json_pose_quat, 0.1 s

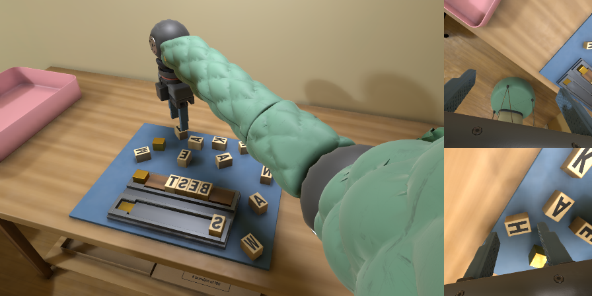R 897 -237 864, 0 0 -100, -93 -37 0, 53. L 754 116 1126, 0 0 -100, 0 -100 0, 110. Camera 271 -253 1305, 74 -12 -66, -15 -99 1
{"right": {"position": [0.897, -0.237, 0.864], "rotation": [0.002, 0.827, -0.562, 0.001], "gripper": 0.053}, "left": {"position": [0.754, 0.116, 1.126], "rotation": [0.000, -1.000, 0.000, 0.001], "gripper": 0.110}}

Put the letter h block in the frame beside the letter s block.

{"right": {"position": [0.897, -0.238, 0.847]}}
